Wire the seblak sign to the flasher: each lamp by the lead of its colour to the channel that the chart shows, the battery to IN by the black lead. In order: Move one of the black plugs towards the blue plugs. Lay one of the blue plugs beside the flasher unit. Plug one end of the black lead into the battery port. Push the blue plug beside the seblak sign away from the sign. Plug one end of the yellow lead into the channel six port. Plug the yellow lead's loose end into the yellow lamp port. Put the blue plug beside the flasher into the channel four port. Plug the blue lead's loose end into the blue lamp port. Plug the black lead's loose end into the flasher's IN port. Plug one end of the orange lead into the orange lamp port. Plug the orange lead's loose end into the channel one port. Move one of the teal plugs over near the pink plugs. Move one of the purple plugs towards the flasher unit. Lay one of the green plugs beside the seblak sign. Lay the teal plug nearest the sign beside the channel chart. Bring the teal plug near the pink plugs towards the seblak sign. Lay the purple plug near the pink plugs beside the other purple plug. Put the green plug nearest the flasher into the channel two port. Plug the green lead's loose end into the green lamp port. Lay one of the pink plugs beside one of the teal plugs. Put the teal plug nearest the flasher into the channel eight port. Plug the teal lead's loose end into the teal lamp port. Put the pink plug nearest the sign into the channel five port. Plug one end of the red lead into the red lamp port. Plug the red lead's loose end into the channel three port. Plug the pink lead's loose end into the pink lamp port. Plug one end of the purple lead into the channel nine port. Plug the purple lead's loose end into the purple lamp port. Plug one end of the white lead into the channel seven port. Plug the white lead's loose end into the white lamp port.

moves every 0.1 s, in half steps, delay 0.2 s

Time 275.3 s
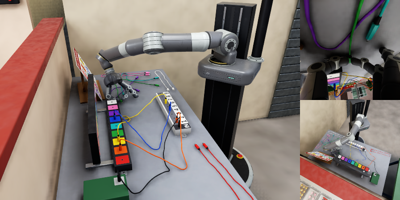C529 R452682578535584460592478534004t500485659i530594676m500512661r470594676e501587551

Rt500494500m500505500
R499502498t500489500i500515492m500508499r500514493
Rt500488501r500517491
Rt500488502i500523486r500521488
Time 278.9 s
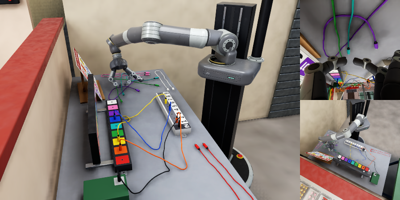C529 R452671606518588457597491523015t500480658i530625657m500518660r470625657e499578564

R505540476
R503530488500498500500
R503522497
R500514500
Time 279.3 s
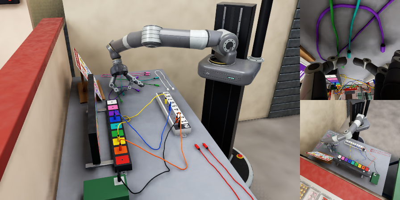C529 R454680601520588457596491526015t500480658i530625657m500518660r470625657e499583560

R500510500
hold
R500502500
hold
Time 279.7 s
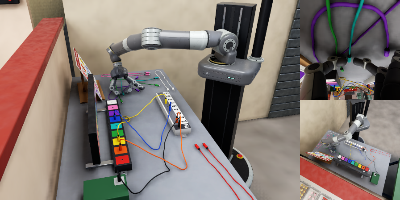C529 R454683601520588457596491526015t500480658i530625657m500518660r470625657e499584561

hold
hold
Rt500503500m500497500
Rt500505500m500495500
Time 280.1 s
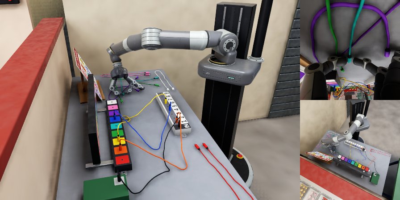C529 R454683601520588457596491526015t500480658i530625657m500518660r470625657e499584561

hold
Rt500504500m500495500
Rt500504500m500495500
Rm500495500
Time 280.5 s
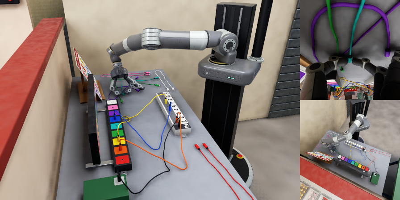C529 R454683601520588457596491526008t500483658i530625657m500514660r470625657e499584561

Rt500502499m500496498
Rt500504498i500498502m500493496r500498502
Rt500505497i500497503m500492495r500496503
Ri500496504m500491495r500495504
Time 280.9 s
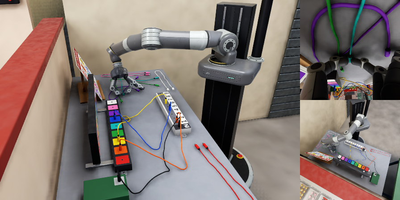C529 R454683601520588457596491526005t500484658i530625657m500512661r470625657e499584561

Rt500506497i500496503
Ri500497503m500490495r500494505
Rt500507496m500489494r500494505
hold
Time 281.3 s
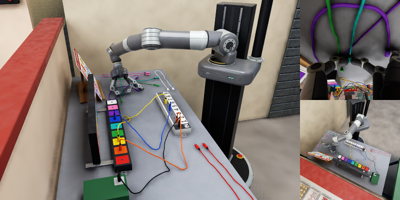C529 R454683601520588457596491526005t500484658i530619662m500512661r470620661e499584561

Rt500508496i500499501m500488493
Rt500508495m500487492
hold
Rt500509495i500498502m500485492r500499501
hold
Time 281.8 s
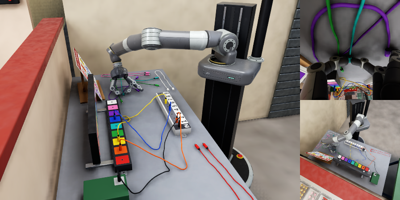C529 R454683601520588457596491526004t500484658i530619662m500512661r470614666e499584561

Rt500510494i500497502m500484490
Rt500511494m500483490r500502499
hold
R500502500498500501500t500512493i500494504m500481488r500501499
Ri500493505
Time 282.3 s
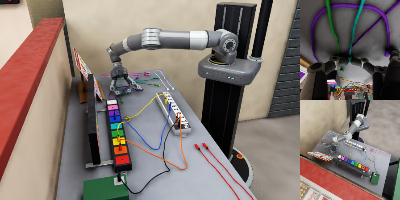C529 R454683601520588458596491526004t500484659i530617663m500512661r470614666e499584561

hold
R499494498t500513492i500492505m500479487r500501499
R499484498
R499462498t500514491i500492505m500478486
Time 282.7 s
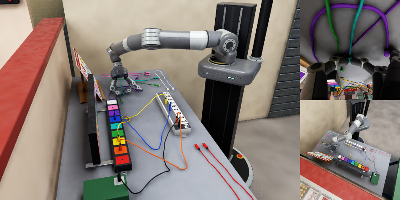C529 R454682601520588457596491526004t500484659i530614665m500512661r470611668e499584561

R500440500t500515491i500493505m500477485r500502498
R496434500500504500500t500514491i500492504m500478485r500501499
R489442496499510498500t500511493i500492505m500482489r500499500
R474460492498524496500t500512493i500493504
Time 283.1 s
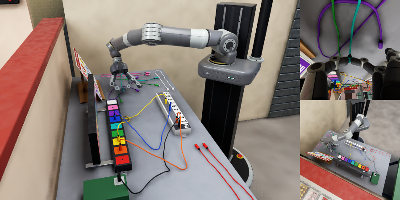C529 R453671601519588457597492525004t500484659i530605671m500512661r470608670e500576560

R463480490499538494500t500511494i500493503m500483490r500502499e497514499
R452496486499548492500t500512493i500496502m500481488e494534496
R447506484495554494500t500514491i500497501m500478485
R455516487495546494500t500516490m500475483
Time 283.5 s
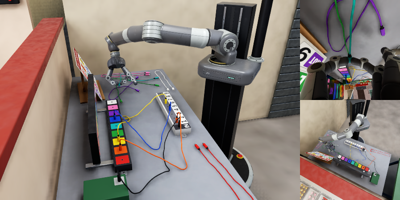C529 R445666598511587452599487498004t500484659i530596676m500512661r470605672e500578560

R467528491496534495500t500518488m500473480
R480542494497520499500m500472479
R492552497498508501500t500519487m500471479r500501499
R498548501i500501500m500471478
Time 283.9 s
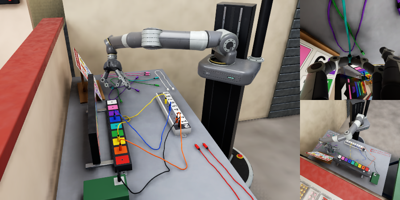C529 R437672596501586448595482473004t500484659i530595676m500512661r470607671e499586560

R501538502t500520486m500470478
R500528500t500519486
R500520500t500516489i500497501m500475483r500503498
R500512500t500513491i500495502m500480487r500501499
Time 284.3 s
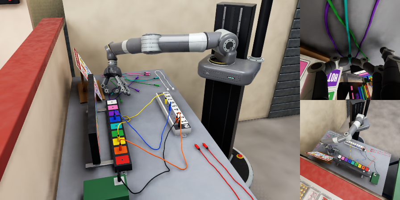C529 R437681596500585448594482472004t500484659i530596676m500512661r470604673e499592561

R503508501500502500500t500511493m500483489r500502499
Rt500513491i500496502m500480487r500504498
R500506500t500515490i500497501m500477484
Rt500517488i500498501m500474481
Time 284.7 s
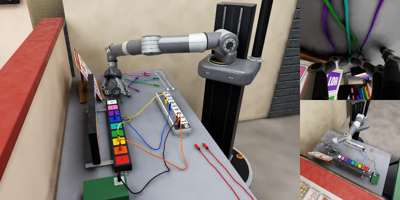C529 R437682596501585448594482471004t500484659i530596676m500512661r470603674e499593562

Rt500519487m500471479r500503498
R500500500500500500500t500520485i500498501m500469476r500503498
hold
hold
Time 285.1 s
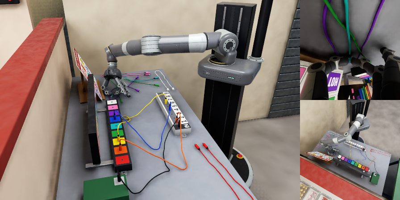C529 R437682596502585448594480471004t500484659i530596676m500512661r470605673e498593562

Rr500503498
hold
R500500500500500500500
hold
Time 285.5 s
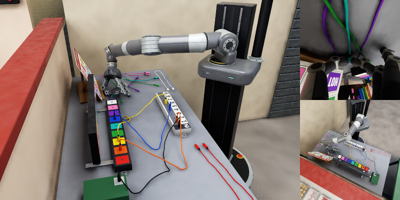C529 R437682596502585448594480471004t500484659i530596676m500512661r470605672e498593562

hold
hold
Rt500513492i500499500m500480488r500502499
R502502499500500504500t500502499i500499500m500496498r500501500
Rt500499500i500501500m500501500
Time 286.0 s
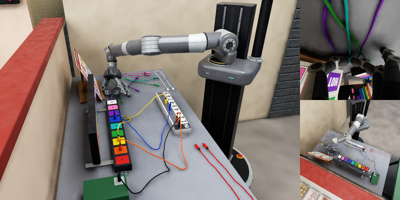C529 R437682596502585448594480471004t500484659i530596676m500512661r470605672e498593562

R500502500502500504500t500497500i500500501m500503500r500499501
Rt500496500m500504500
Rt500493500i500503498m500507500r500504498
Rt500493499i500508496m500509499r500510493
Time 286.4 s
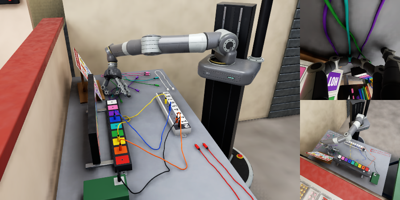C529 R437682596500585448594482471008t500482659i530598675m500514661r470604673e499593561

Ri500519488m500507499
R502502499i500519487m500504499r500513490
Ri500516488
Rt500498500i500511491r500509493
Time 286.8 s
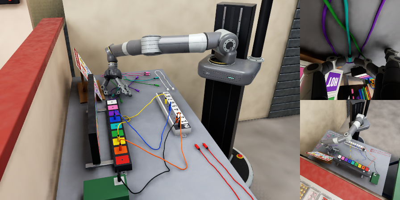C529 R437682596500585448594483471021t500477658i530613666m500522660r470611668e499593561

hold
Rr500505496
Rr500505495
Rr500505496
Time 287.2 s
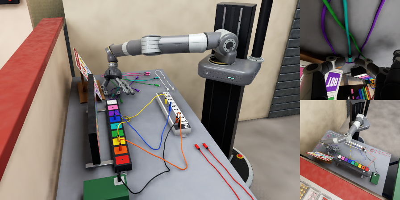C529 R437682596500585448594483471022t500476657i530624657m500522660r470621661e499593561

R500498500r500504496
R500492500t500499501
R500484500r500505496
R500470500t500501500r500503497
R500452500t500501500r500504496
R500450500r500501499
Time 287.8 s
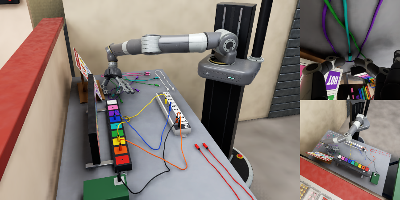C529 R437680596500585448594483471023t500475658i530624657m500522660r470623659e499590560

R500472500
hold
hold
R502490499m500499500
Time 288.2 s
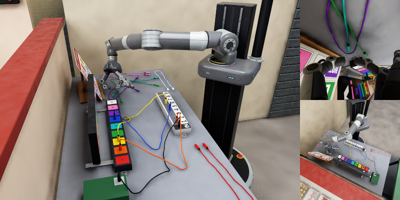C529 R437672596499586448594483471022t500476658i530624657m500522660r470625657e499586560

R502476499t500504498i500498502m500493497r500497502
R503452503501496502500t500503500i500501500m500497500r500500499
R509430511503490503500t500505498i500498502m500492497r500498502
R523412522508478507500t500501501i500501499m500501502r500502498e512436497
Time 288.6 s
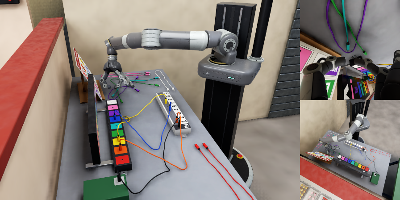C529 R437668596500585448594483471018t500477657i530624658m500519659r470623658e500581560

R536402536514464511500m500502501
R549396550519448513500t500499501i500503497r500501499
R560394561522436514500
R563396564521434513500
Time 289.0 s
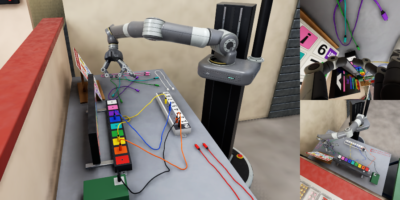C529 R443649602503590456599492491015t500479658i530622659m500518660r470624657e504564559

R563400562519432509500i500504496
R563406564520430504500
R564418565518430501500
R563448564516430497500
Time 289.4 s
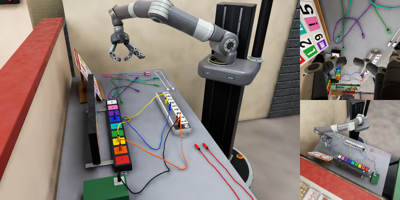C529 R457626616511596474591500540017t500479658i530622659m500519660r470625657e514543560

R562484564515430493500e522470499
R562528564513428490500
R563562564510428489500
R563584564509430485500
